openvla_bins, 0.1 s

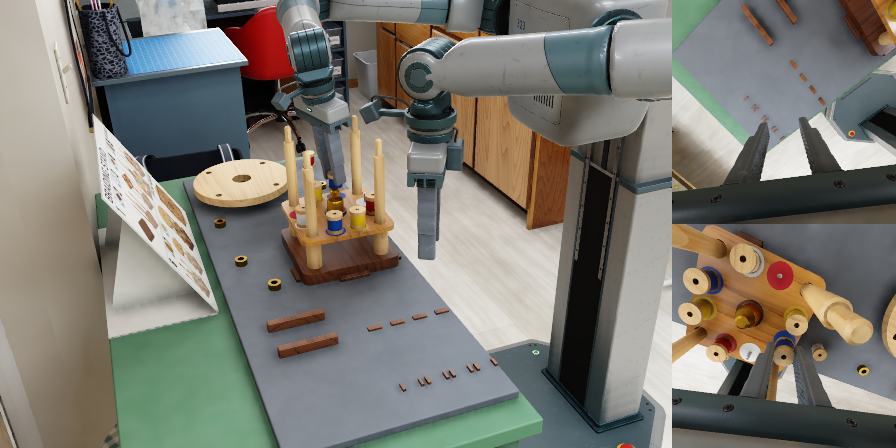R -3 -97 1427, 17 83 54, -54 -38 75, 27. L 137 26 1059, 5 88 48, 22 -48 85, 45. Base. Camera 749, -5 -88 -48

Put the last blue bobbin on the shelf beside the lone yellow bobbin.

128 129 129 128 128 128 46 128 128 128 128 128 128 89 128 128 128
